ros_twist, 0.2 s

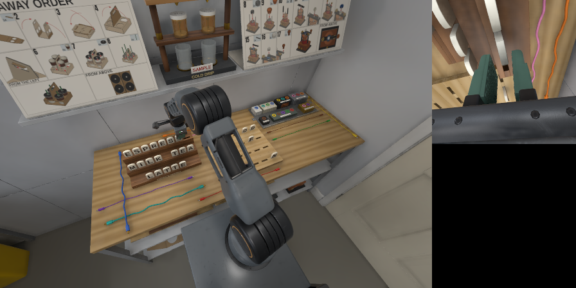R 614 83 154, 16 0 -99, 99 1 15, 21. Base. Camera 10 138 804, 57 -24 -79, -38 -92 0

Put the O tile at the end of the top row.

twist: {linear: {x: -0.005, y: -0.171, z: 0.029}, angular: {x: 0.00, y: -0.03, z: 0.00}}
gripper: {position: 0.021}
cmd_vel: {linear: {x: 0.000, y: 0.000}, angular: {z: 0.00}}
